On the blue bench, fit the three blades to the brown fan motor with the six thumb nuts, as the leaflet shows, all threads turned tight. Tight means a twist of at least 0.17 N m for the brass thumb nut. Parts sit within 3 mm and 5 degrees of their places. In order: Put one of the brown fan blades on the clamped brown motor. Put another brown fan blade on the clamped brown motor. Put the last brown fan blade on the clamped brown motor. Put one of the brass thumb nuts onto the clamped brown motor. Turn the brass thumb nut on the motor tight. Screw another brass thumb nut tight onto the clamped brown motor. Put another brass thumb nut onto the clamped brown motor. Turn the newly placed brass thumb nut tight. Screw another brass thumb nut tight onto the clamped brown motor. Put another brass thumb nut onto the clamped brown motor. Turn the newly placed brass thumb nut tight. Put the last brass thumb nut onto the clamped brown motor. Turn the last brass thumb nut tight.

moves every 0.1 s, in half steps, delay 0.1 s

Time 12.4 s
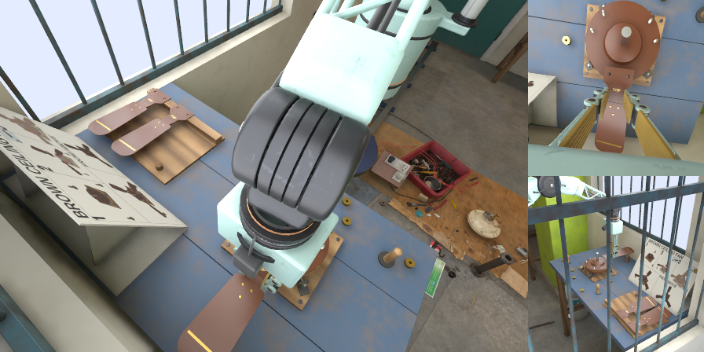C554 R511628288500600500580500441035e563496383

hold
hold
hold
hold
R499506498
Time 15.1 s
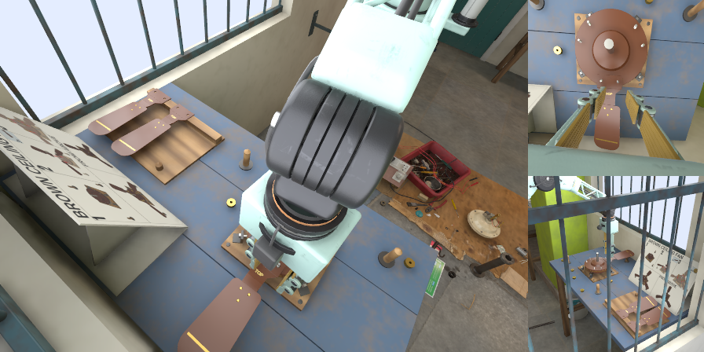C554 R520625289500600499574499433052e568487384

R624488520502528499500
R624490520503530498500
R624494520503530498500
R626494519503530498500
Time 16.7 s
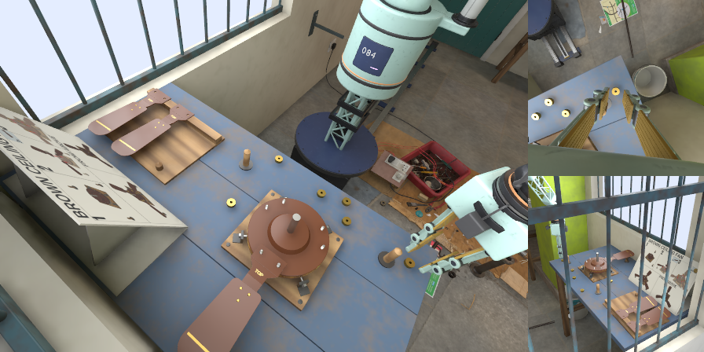C554 R605638303499600501535501406036e617465380

hold
hold
hold
hold
R498510501
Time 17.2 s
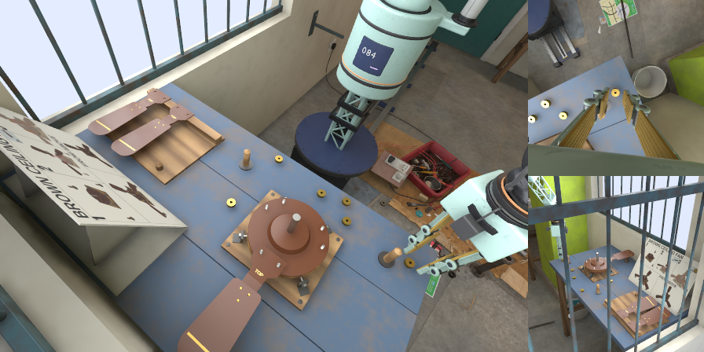C554 R605639303500600500535500406036e616465379

R497522502
R498530501
R500530500
R500524500
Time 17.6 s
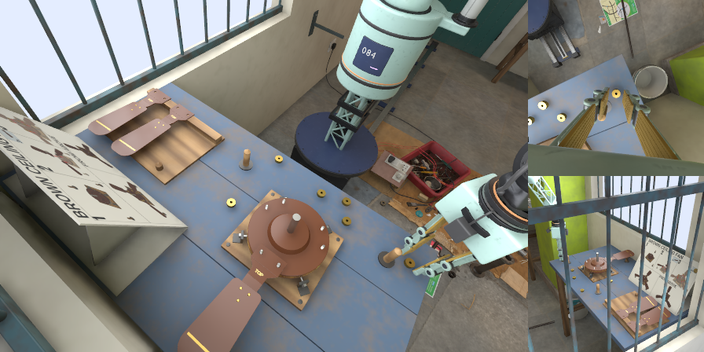C554 R604643303500600500535500406036e616469377

R499514498
R500504500
R500502500
R500500500499500498464
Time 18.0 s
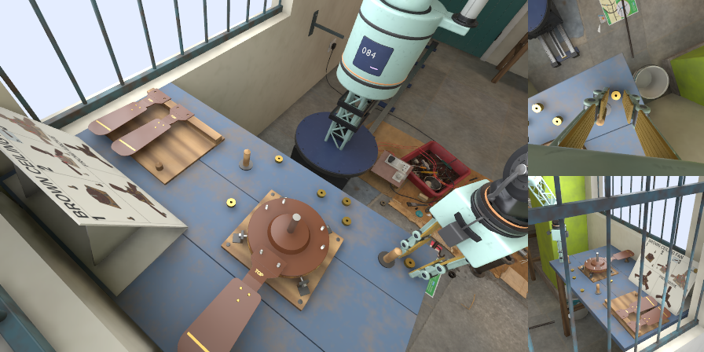C554 R604646303500600500535500406036e616470377

R500500500
hold
hold
hold
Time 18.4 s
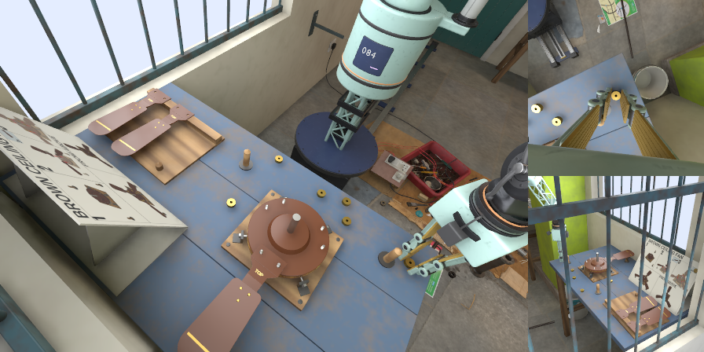C554 R604646303500600500535500406022e615470377

hold
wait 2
R500488500
R503476500
R512472506
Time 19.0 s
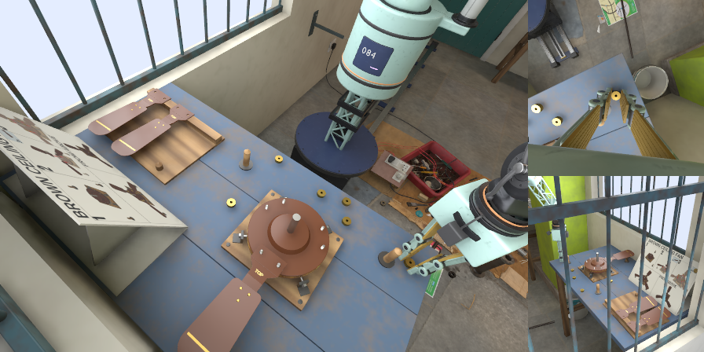C554 R604645303500600500535499406021e615468378

R524482512
R535502516
R539518515
R526524510
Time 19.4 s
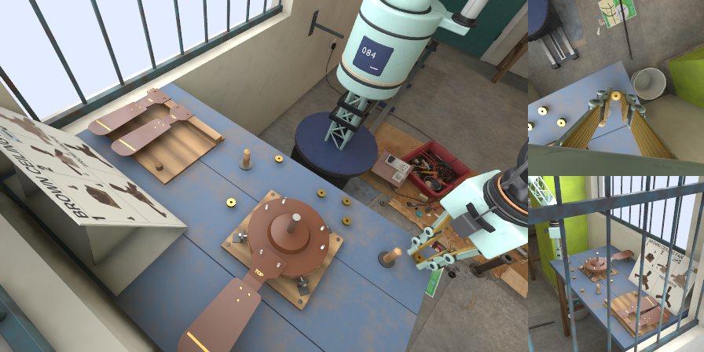C554 R610642305500600499535499406021e620466379

R510520503
R502512499
hold
hold
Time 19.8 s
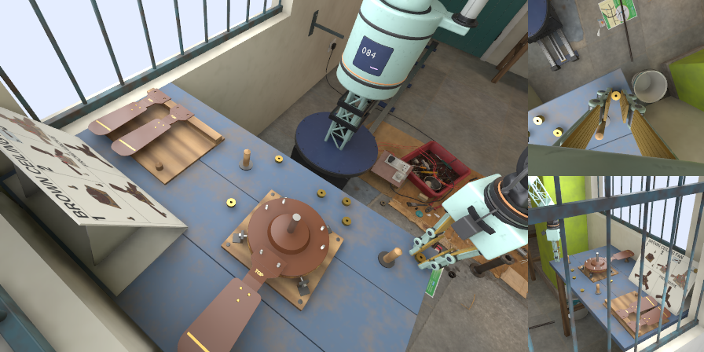C554 R612646306500600500535500406021e620468378

hold
R500500500500500500514
hold
hold
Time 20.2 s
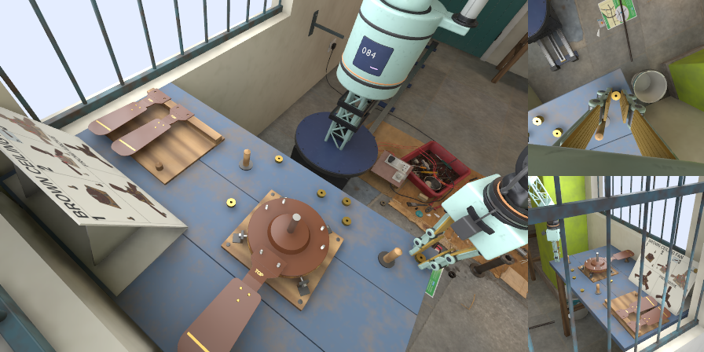C554 R613646306500600500535500406021e620468378

hold
hold
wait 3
R500486500
R498470501500498500500
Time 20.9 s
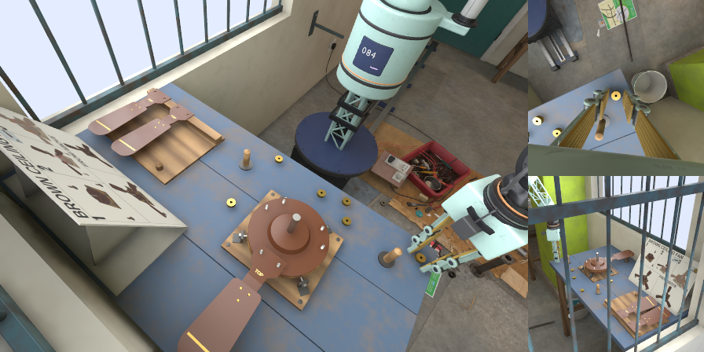C554 R613646306500600500535500406036e620467378

R494444505500496500500
R485430509500492500500
R457426526500488500500
R425440543503484500500
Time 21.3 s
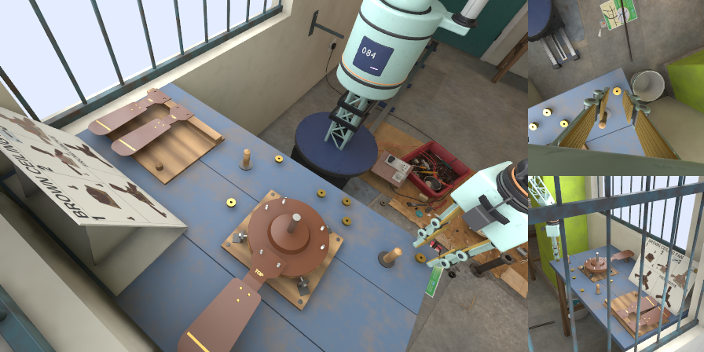C554 R610633308500600499539499408036e619456385

R402460556503482500500
R395476561503482500516
R392488564503482500500
R390494563503480500500
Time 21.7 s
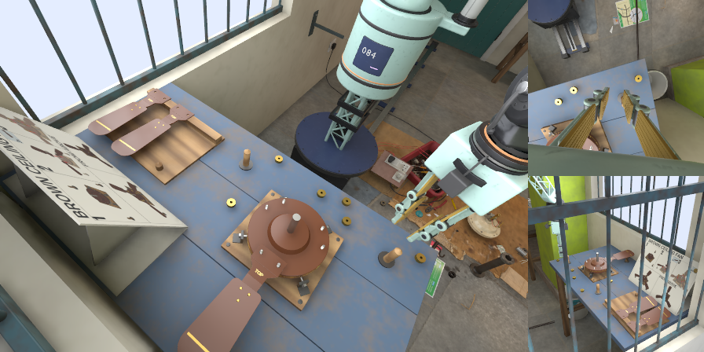C554 R592626318500600499550499413036e608449391

R390500563503480500500
R390500563501480502500
R391500565502482503500
R391500565502482503500
